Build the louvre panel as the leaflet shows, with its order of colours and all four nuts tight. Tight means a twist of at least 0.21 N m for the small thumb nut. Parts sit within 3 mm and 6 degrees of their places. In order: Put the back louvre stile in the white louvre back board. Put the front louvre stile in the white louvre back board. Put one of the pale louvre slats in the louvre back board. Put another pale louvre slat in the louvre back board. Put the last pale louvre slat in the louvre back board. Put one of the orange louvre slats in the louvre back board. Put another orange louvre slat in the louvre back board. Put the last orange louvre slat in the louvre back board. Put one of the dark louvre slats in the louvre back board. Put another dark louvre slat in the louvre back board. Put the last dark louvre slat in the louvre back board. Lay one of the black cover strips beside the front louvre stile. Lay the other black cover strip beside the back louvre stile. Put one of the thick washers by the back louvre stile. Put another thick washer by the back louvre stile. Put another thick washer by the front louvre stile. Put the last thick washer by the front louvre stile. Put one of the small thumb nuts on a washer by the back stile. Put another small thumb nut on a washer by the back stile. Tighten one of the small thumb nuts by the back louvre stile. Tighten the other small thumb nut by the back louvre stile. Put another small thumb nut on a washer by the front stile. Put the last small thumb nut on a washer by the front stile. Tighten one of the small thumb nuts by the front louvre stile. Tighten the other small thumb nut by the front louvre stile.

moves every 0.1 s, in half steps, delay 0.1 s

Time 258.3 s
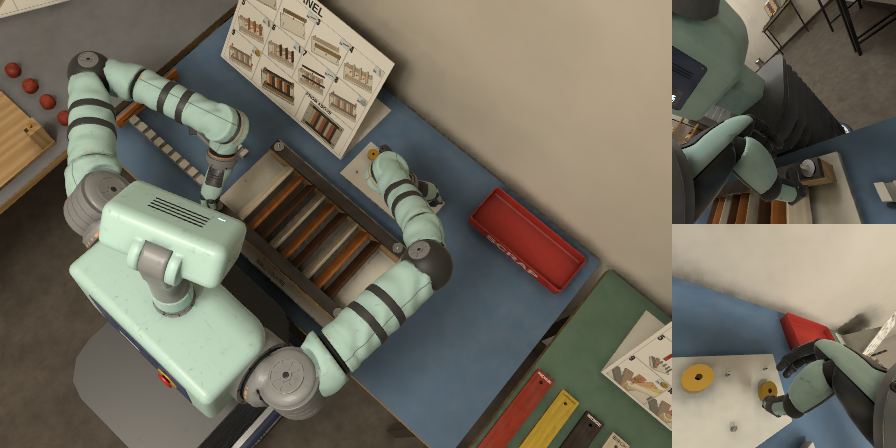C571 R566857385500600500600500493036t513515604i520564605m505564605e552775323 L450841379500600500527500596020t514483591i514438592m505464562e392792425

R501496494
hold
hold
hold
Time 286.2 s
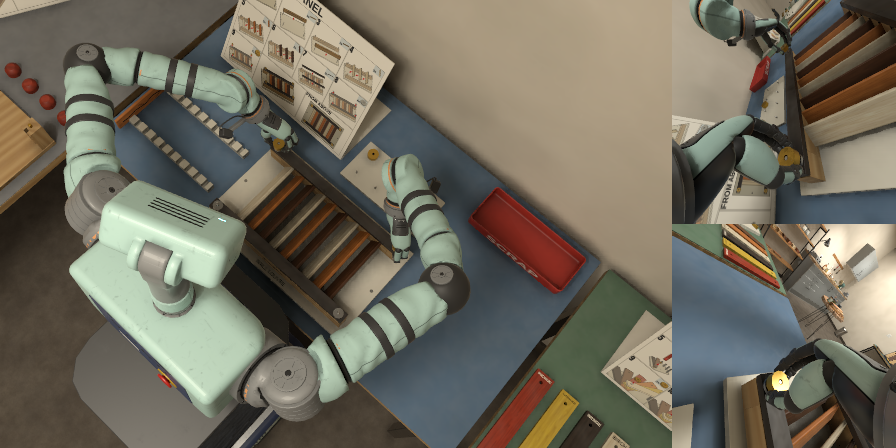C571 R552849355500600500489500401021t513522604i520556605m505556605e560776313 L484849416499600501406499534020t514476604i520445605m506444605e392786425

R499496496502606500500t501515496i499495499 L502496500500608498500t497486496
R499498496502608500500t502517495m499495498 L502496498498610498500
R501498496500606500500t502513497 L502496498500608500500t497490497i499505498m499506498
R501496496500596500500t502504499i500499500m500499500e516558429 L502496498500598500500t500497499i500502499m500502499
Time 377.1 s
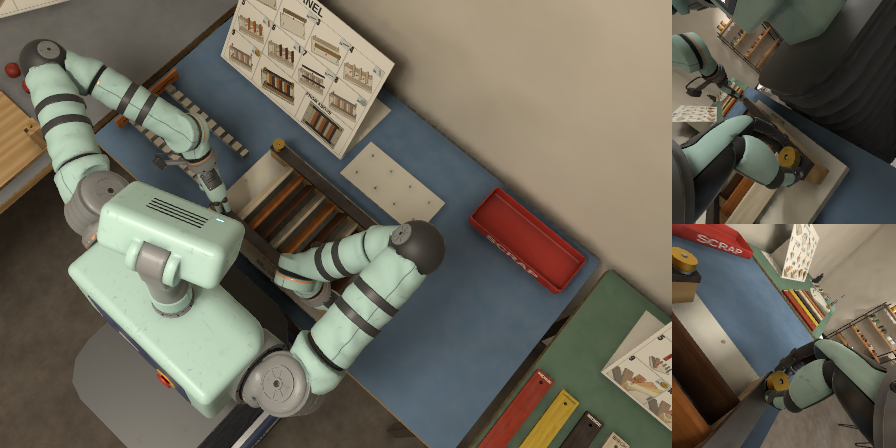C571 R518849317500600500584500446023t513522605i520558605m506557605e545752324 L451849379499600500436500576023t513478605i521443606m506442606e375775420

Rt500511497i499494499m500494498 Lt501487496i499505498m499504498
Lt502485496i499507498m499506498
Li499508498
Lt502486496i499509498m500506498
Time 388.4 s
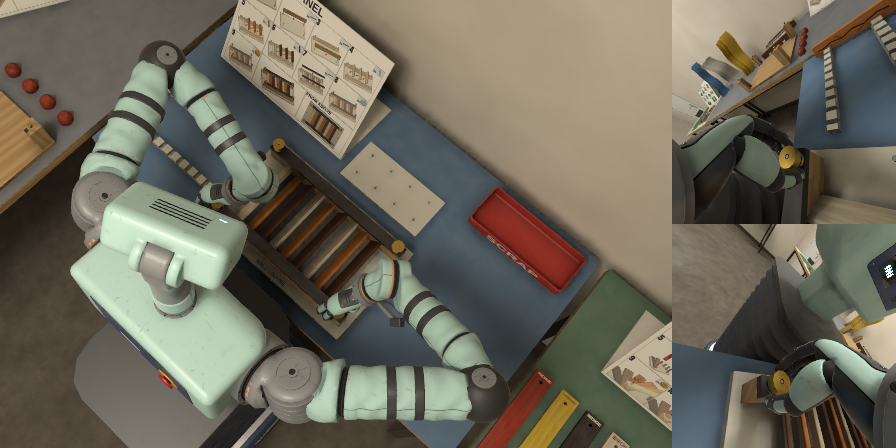C571 R519849317499600501402499481029t511518604i520560605m506560605e571771269 L451849379500600500600500497028t514481604i520440605m505441605e429781425

R496496499500390498500 L498498498500392500500i500499500
R498498498500392498500 L498498498500392500500
R500498498499392496500e464470612 L498498498500392500500
R500496498499390496500 L498498498500392498500
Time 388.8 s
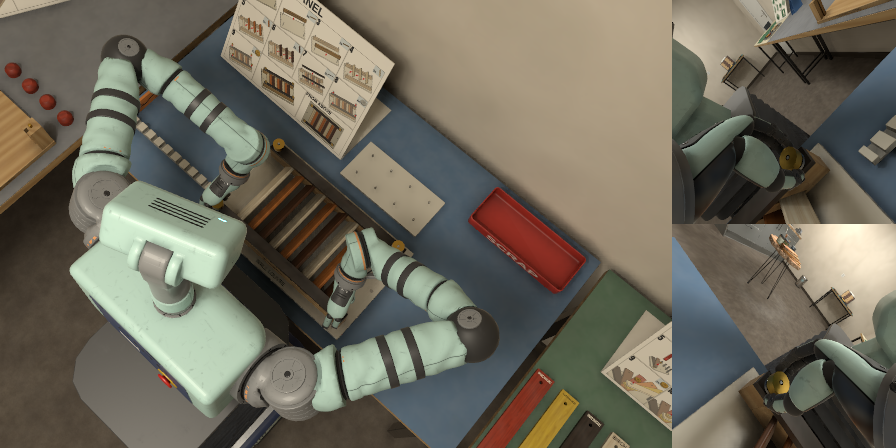C571 R518849317499600501449500414029t512518604i520560605m505560605e568768292 L451849378499600500569500572030t513482604i520440605m505440605e411782427

R500496498500390498500 L498498498500392498500
R500498498500390498500 L498498498500392498500
R500498498502390498500 L498498498500392498500m501499500
R500496498502398500500t500505500i500495500m500496500 L500498498500398500500t500496500i500505500m501505500
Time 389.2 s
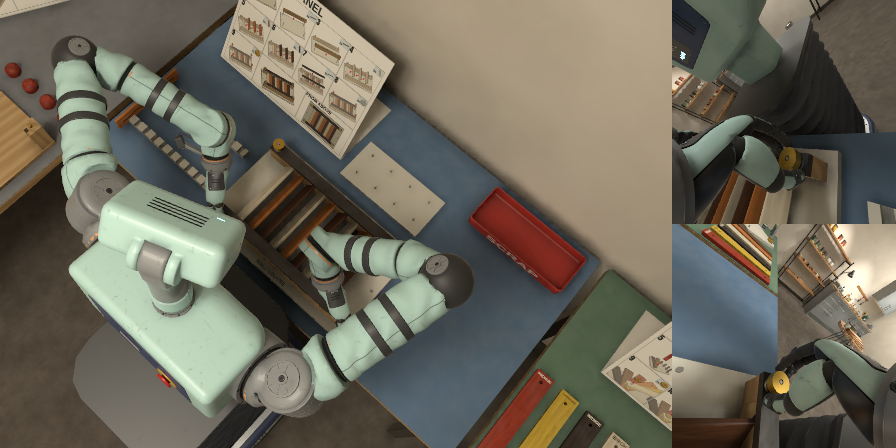C571 R518849317499600500540500408030t512518604i520561605m505560605e557760312 L451849379499600500483500598030t513482604i520439605m505440605e389780425

R502496498502410500500 L500496498500408500500
R502498498500434498500i500495500 L501496496500434498500i500505500m500505500
R500498498500470498500i500499500m501500500 L501496494500472498500t500496501i499500500m499500500
Rt500508498i499497499m500498499 Lt500497499i499502499m500502499
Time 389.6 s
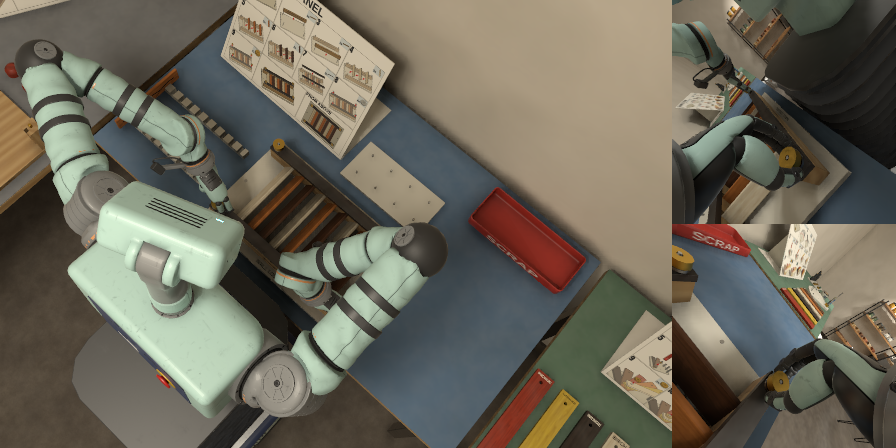C571 R518849317500600500584500446023t513521605i520557606m505557605e546753324 L451849379499600499431500572023t513479604i520443606m506444605e375775420

R502498498t501514496i499494498m500495498 Lt501491498i499504499m500504498
Rt501513496 Lt501494498i500504499m500503499
R501498496500520500500t501510497i500495499m500496499 L499498496502518500500t501493498m500503499
R501498496500552500500t501511497m500496499 L499498496502552500500t501492498i500504499
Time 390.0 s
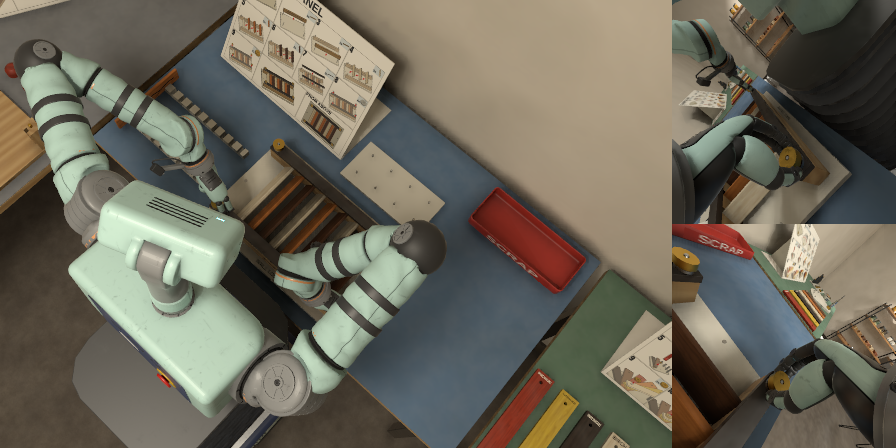C571 R518849318500600500583500445021t513523604i520556605m505556604e545753324 L451849379500600500432500573021t513478604i520444605m505445605e375775419

R501498496500580500500t501512497 L499498496500580500500t501491498i499505499m500504499
R499498496500598500500t501514496i499494498m500495498 L499496496498598500500t501491498i499506499
R499498496502608500500 L499496496500608500500t501489497i499507498m500506498
R499498496502610500500t502516496i499492498m500493498 L499498494500608500500t502488497i499508498e600520522
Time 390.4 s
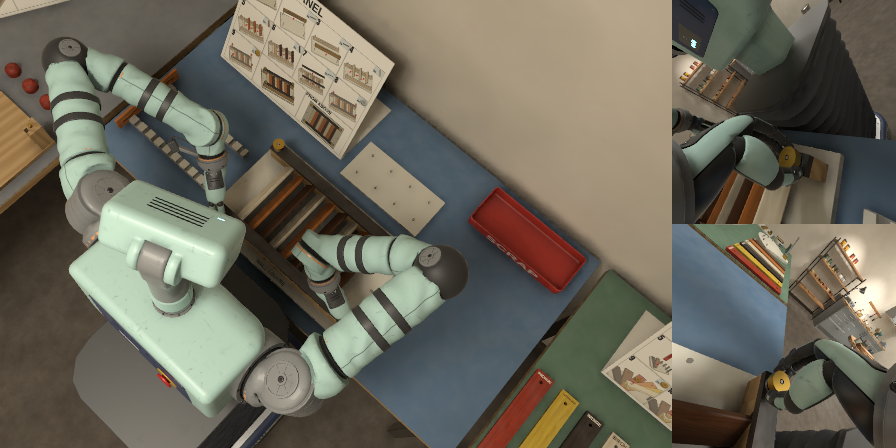C571 R518849318500600500533500406020t512523604i520556605m505556605e555759316 L451849379500600499490501599020t512477604i520444605m505445605e385779424

R497496496500608502500 L499498494500608500500t501487497m500507498
R497496496500608502500e542530408 L497496496502608500500t501486496m499506498
R497498496500608500500 L497496496502608500500
R497498496502608500500 L497498496502608500500
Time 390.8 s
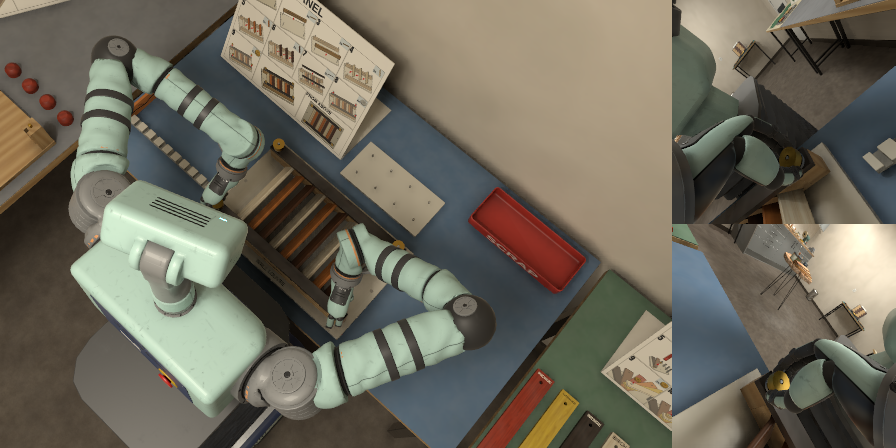C571 R519849318500600500461500408020t513523604i521555605m506556605e566767297 L451849379500600499559501581020t513478604i520444605m505446605e406783427

R498498498502608500500t502514496i498494498m499494498 L498498498502608500500
R498498498500608502500t502513496i498495498m499495498 L498496498502608500500t500488496m500504498
R498498498500608502500t502512497i498495499e499500396 L498496498502610500500
R496498499500608500500i499495499 L498498498502610500500
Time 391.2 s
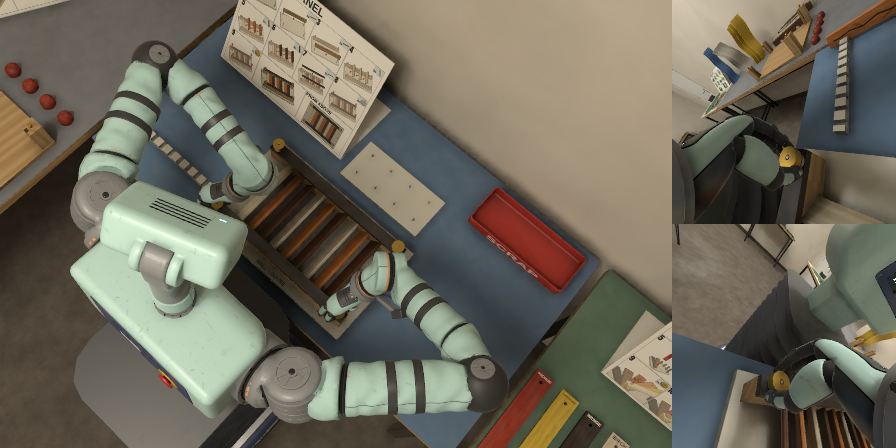C571 R519849317500600500403500477020t513523604i520555605m505556605e571771273 L451849378500600499600500500020t513477604i520444605m504446605e425783426

R496496501502602500500t501506499i500497500m500498500 L498498500502602498500t500494499i500504499m500502499
R498496500502590500500t500501500i501500500m501500500 L498496500502590498500t500500501i500501500m500501500
R496498501500564502500t500499500i500501500m500501500 L498496500502564498500t500501500i500499500m500499500
R496498501500528502500t500498500i500501500m500501500 L500498500502528498500t500502500i500499500m500499500
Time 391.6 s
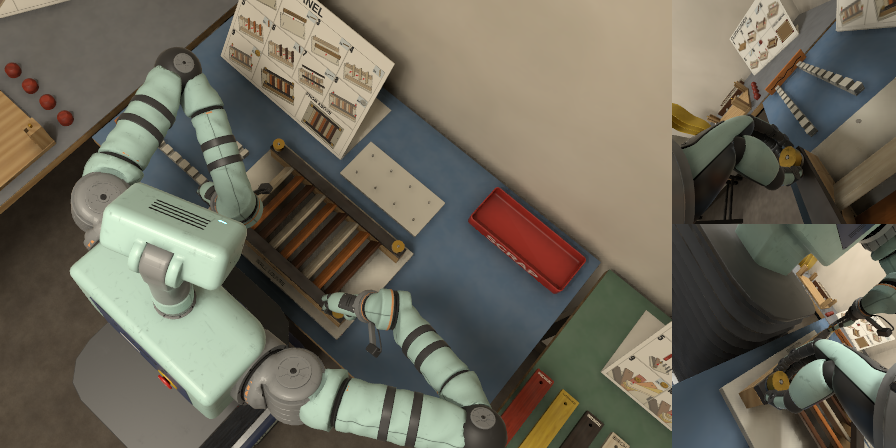C571 R519849317500600500412500548022t513522605i521556606m505557605e568769253 L451849378499600499574500433021t513478604i520443606m504445605e437782422

R498498500500488500500t500498500i500503500m500502500 L500500500500488500500t500502500i500498500m500498500
R498500500500448500500t500498500i500503500m500503500 L500498500500448500500t500503500i500498500m500497500
R498498500500418500500 L498498500500418500500t500502500
R498496500500402500500t500498500 L498498500500402500500e454504515
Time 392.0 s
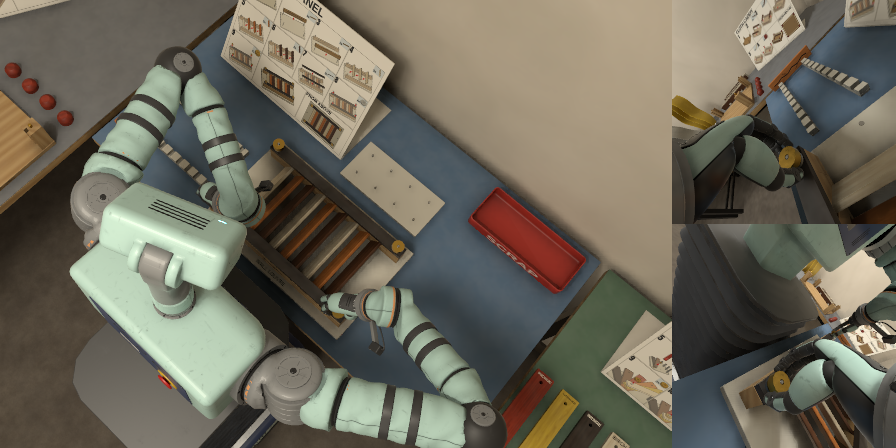C571 R519850317500600500407500537026t513520605i521558605m505558605e568770254 L451849378500600500582500442025t513480604i520441606m504443605e437782422

R496496501500394498500i499501500 L496498499500394500500m500498500
R494496499500390498500e503496616 L496498499500392500500
R494496499500390498500 L498498500500392500500
R498496498500390498500i500501500 L498498498500392500500t500501500m501499500
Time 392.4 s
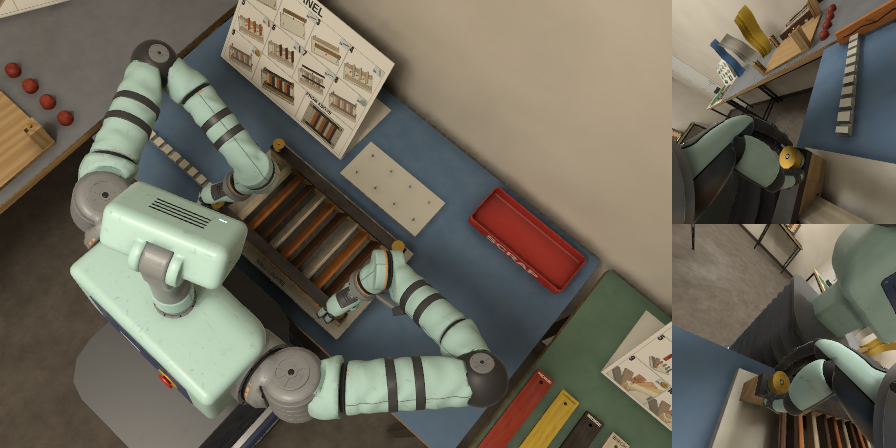C571 R518849317499600501413500451029t513518605i520560606m505560605e571771275 L451849378499600500596501528028t513481604i520440606m504440605e425782426

R500498498498392498500 L498498498500394498500
R498498498498392498500 L498498498500394498500
R498496498500390498500e456464605 L498498498500392500500
R500496498502390498500 L498498498500392500500
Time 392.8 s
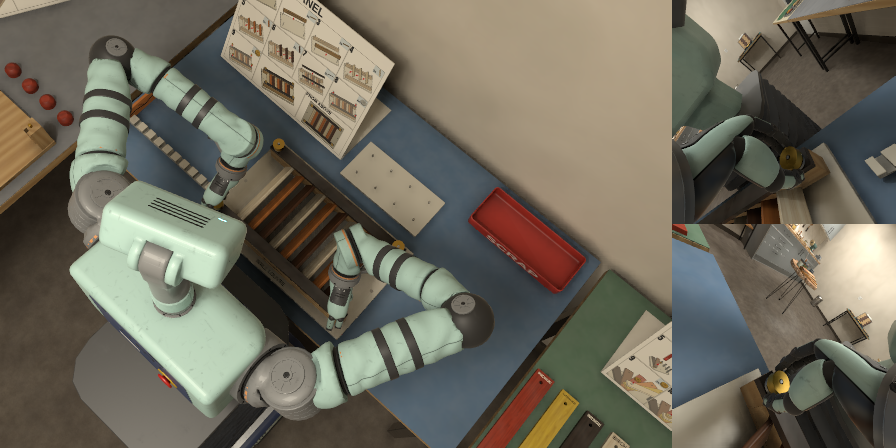C571 R518850317499600500478500403030t513518605i520561606m505560605e566767297 L451849378499600500544500590029t513482604i520440606m505440605e405782427

R500496498501390496500 L498498498502392498500
R501496496499390496500 L498498498502392498500
R502496498500398498500t500506500i500494500m500496500 L498496498500398498500t500496500i500506499m500504500
R502498498500410500500 L499496496500410498500
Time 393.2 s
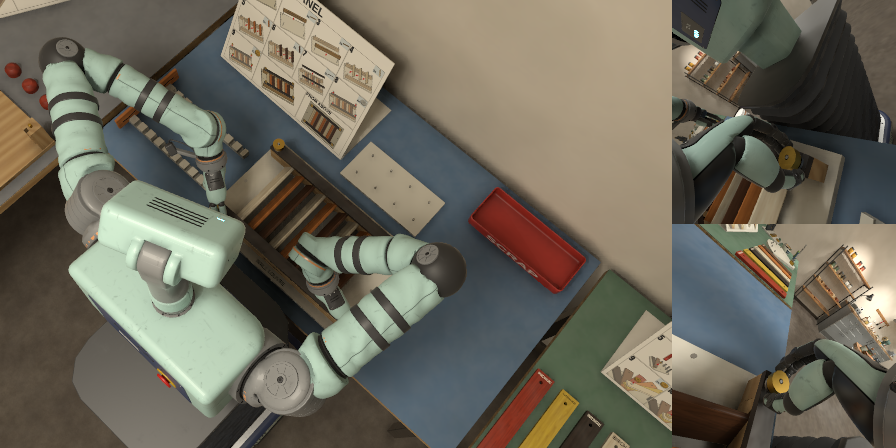C571 R518849317500600500558500418030t513518605i520560606m505560605e554758316 L451850379499600500463499593029t513482604i520440606m505440605e384779423

R502498498500436500500m500496501 L501496494500436498500i500505500m500504500
R502498498502470500500t500502499i500498499m500500499 L501496494500472498500t500501500i499500500m500499500
Rt500508498i499496499m500498499 Lt501495499i499502499m500502499
Rt501514496i499494498m500495498 L502498498500500500500t501489497i499504498m500504498
